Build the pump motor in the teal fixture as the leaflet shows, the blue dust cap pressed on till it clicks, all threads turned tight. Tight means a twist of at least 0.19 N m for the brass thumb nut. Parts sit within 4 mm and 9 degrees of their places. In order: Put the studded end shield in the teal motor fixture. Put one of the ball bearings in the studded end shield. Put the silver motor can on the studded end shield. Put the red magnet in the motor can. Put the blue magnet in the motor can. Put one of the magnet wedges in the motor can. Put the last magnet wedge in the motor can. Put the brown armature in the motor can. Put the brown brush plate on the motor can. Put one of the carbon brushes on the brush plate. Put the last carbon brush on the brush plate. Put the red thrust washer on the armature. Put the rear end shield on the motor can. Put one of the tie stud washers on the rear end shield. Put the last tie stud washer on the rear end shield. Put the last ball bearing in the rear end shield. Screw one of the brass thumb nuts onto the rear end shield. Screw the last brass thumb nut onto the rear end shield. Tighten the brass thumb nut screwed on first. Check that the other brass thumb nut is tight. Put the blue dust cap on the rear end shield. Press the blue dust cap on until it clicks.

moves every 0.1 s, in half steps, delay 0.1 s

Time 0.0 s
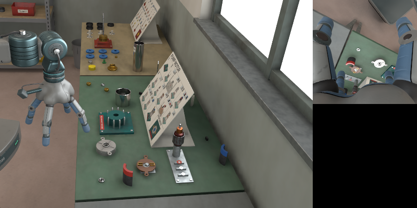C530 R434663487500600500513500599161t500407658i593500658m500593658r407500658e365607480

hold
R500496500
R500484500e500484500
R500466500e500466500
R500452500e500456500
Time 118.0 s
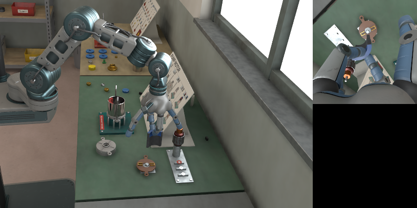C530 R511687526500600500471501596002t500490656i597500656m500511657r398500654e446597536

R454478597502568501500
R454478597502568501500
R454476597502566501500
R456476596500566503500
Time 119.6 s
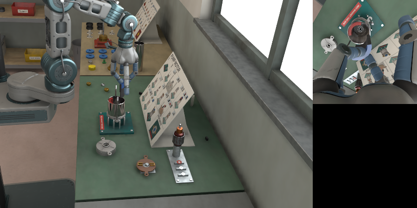C530 R478677595500600499598500518002t500490656i597500656m500511657r398500654e420583562

R500510500
hold
hold
R501506498501496498500
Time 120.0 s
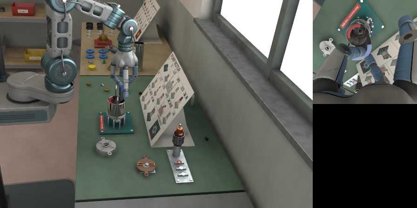C530 R478680595500600500599500517002t500490656i597500656m500511657r398500654e422583563

R500514500501492498500
R500518500500494500500
R500516500
R500510500
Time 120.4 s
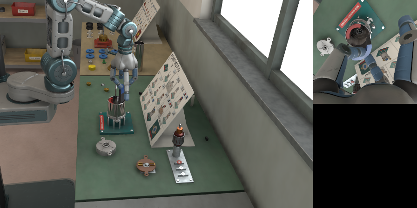C530 R478683595500600500598500521002t500490656i597500656m500511657r398500654e423583563

hold
R500498500
hold
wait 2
R500518500t500515491m500474482
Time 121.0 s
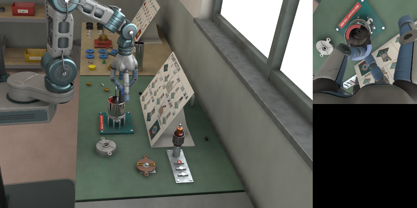C530 R478684595500600500598500521002t500490656i597500656m500511657r398500654e424583563

R500538500
R500548500498500499500
R500546500
R500534500
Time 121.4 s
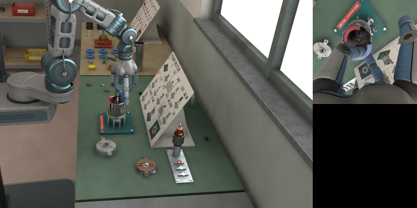C530 R478691595500600500598500521002t500490656i597500656m500511657r398500654e427584566

R500518500
R500506500
hold
hold
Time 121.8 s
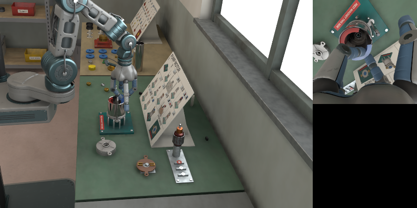C530 R478696595501600500598499521002t500490656i597500656m500511657r398500654e430584568

Rt500511494m500480488
Rt500504498m500493496
Rt500499500m500501500
Rt500497500m500503500
Rt500495500m500505500
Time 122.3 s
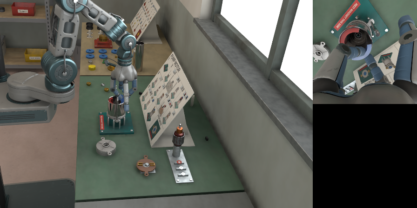C530 R478696595501600500598499521005t500489657i597500656m500512657r398500654e430584568

R500500500t500493500i513500493m500506500r489500493
Ri520500488r487500492
Ri520500487r487500491
Ri514500490r489500492
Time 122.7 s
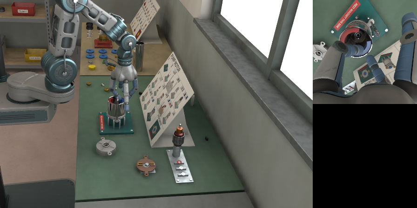C530 R478696595501600500598499521017t500482657i606500651m500518657r391500650e430584568

Ri510500492
R500498500r494500495
R500490500i504500496r494500495
R500482500
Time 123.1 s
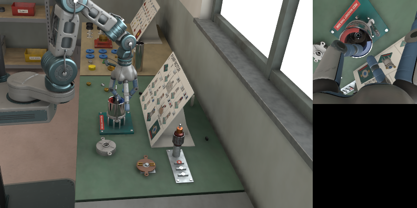C530 R478696595501600500598500521019t500481657i621500641m500519657r381500643e430584568

R500486500
hold
hold
hold
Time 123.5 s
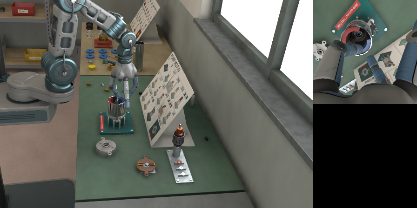C530 R478693595501600500598499521019t500481657i624500638m500519657r376500638e428584567

hold
R496494486500502500500t500499500m500501500
R493490471502506501500
R492500468502506501500
R493516474500506500500m500501500
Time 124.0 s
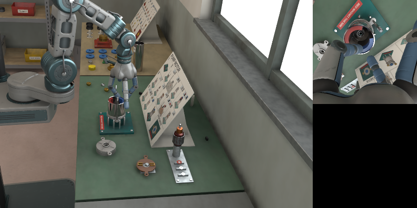C530 R477692593500600500598500519021t500480657i624500638m500520657r376500638e427584565

R497522487
R499518494
R500514497
R500514500
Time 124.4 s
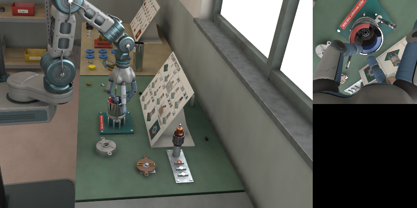C530 R477696589500600500599500516022t500480657i624500638m500520657r376500638e428584564

R500514500
R502512501
R504508501
R507506501
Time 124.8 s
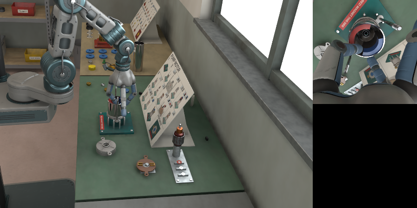C530 R477699589500600500599500516022t500480657i624500638m500521658r376500638e430584565

hold
R502500501
R497496500
R493492499
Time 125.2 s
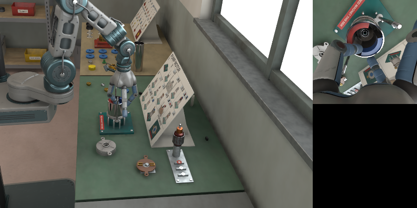C530 R478700589500600500599500516022t500480657i624500638m500521658r376500638e431585566

R493478499
R496462499
R500450500
R500452500
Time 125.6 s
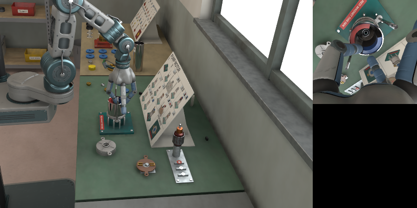C530 R476695589501600500599499516022t500480657i624500638m500521658r376500638e427584564

R500470500
hold
hold
hold
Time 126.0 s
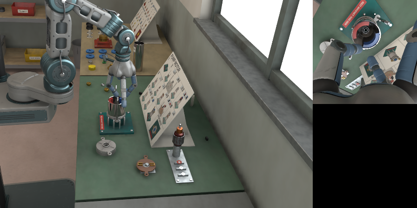C530 R476688589501600500599499516022t500480657i624500638m500521658r376500638e423583562

hold
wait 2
R502500501
hold
hold
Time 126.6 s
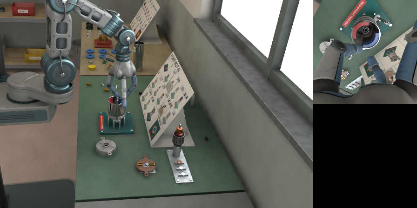C530 R477688589500600500599500516022t500480657i624500638m500521658r376500638e423583562

hold
R499486502
R499472504
R499466502
R500466497
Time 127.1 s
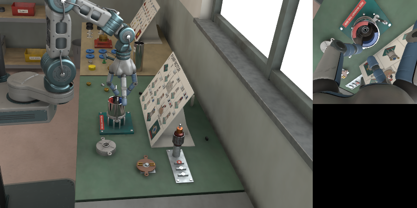C530 R477686589500600500599500516022t500480657i624500638m500521658r376500638e421583561

R501478496
hold
hold
hold
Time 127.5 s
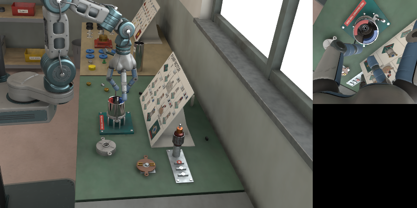C530 R477681589500600500599500516022t500480657i624500638m500521658r376500638e419583560

Rt500499501
Rt500489504i496500503m500510503r504500503
Rt500466507i487500510m500534507r513500510
Rt500445504i477500516m500558504r523500516
Rt500443497i474500515m500562497r526500515
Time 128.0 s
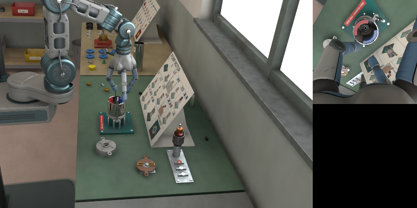C530 R477681589500600500599500516044t500468661i620500642m500530661r380500642e419583560

Rt500458493i480500511m500545493r520500511
hold
hold
hold
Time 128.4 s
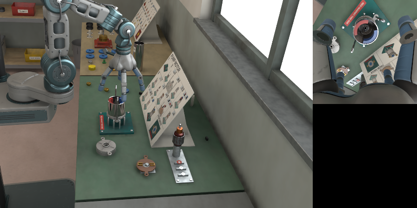C530 R477681589500600500599500516161t500409658i595500657m500590659r405500657e419583560

R501494527500498500500t500506500i494500500m500495500r506500500e510500503
R503488554500496500500t500512500i488500500m500488500r512500500
R504492581500496500500t500512500i489500500
R504498599500494500500t500511499i489500499m500489499r511500499
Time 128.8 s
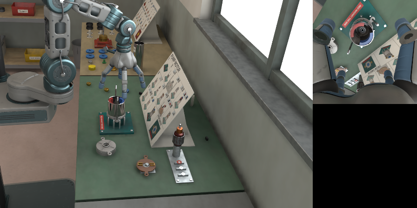C530 R477680593500600500599500517161t500410658i591500658m500590658r409500658e421583561

R505504607500494500500t500511500i489500500m500489500r511500500
R505508607502494501500t500511500i489500500m500489500r511500500
R508512607502494501500t500512500i488500500m500488500r512500500
R509516606501494498500t500511500i489500500m500489500r511500500
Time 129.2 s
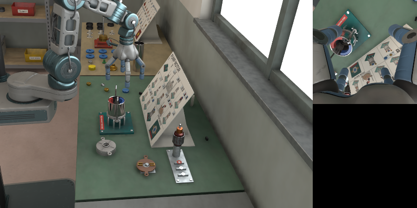C530 R478680616500600500598500521128t500427658i575500658m500574658r425500658e429584574

R509520606501494498500t500511500i489500500m500489500r511500500
R511522604501494498500t500512500i489500500m500489500r512500500
R518528602t500512500i489500500m500489500r512500500
R522532600t500512500i488500500m500489500r512500500
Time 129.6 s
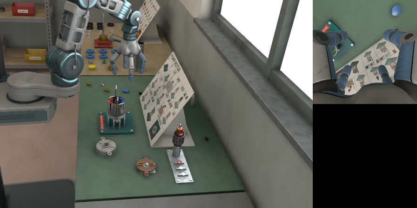C530 R480684639500600500597500526101t500441658i562500658m500561658r438500658e437587591

R524536597t500512500i488500500m500488500r512500500
R529540594t500511500i488500500m500488500r512500500
R538542590501504498500t500505500i488500500m500488500r511500500
R545542588501510498500t500504500i494500500m500494500r506500500
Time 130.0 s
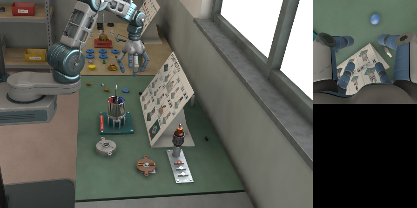C530 R485692660500600500597500526073t500456658i548500658m500548658r452500658e445595610

R551542580501522498500t500501500i498500500m500499500r501500500
R557538570501532498500t500507499i492500498m500492498r508500498
R556528545501540498500t500501500i498500500m500498500r502500500
R551516523501546498500
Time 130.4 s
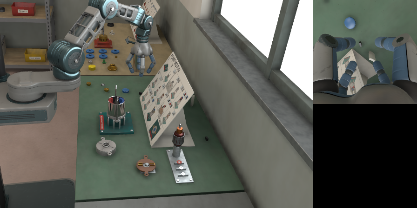C530 R495701677499600499599501512062t500460658i542500658m500542658r458500658e453608627

R545504505501550498500
R540500499501548498500m500501500
R533502494501544498500t500499500
R527504489501542498500
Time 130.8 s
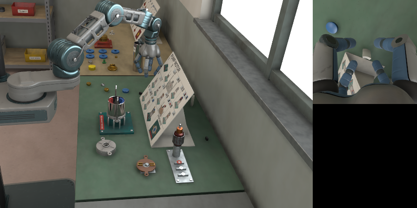C530 R505703680499600500597500477060t500461658i540500658m500540658r460500658e458615632

R520504491501532498500
R513506493501522498500
R509516495500512500500
R505526494500508500500
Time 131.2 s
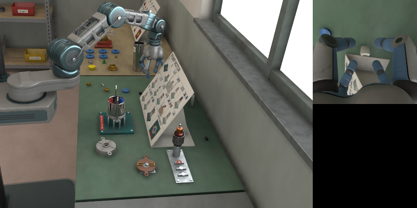C530 R510704679500600500589500454061t500460658i540500658m500540657r460500658e460617631

R503520497
hold
hold
hold
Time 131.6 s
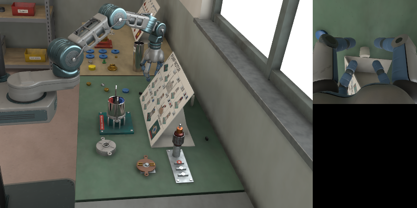C530 R510707678500600500587500451061t500460658i540500658m500540657r460500658e461618631

hold
R500518497
R501538493
R502544494e511524496
R501536498500498500500e508522499
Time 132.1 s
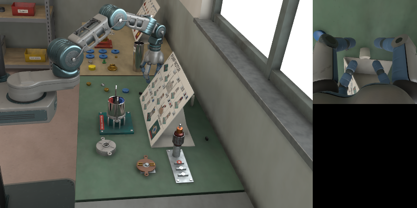C530 R511711677500600500587500451061t500460658i540500658m500540657r460500658e461619632

R498528499
R499520502
R500512500
hold
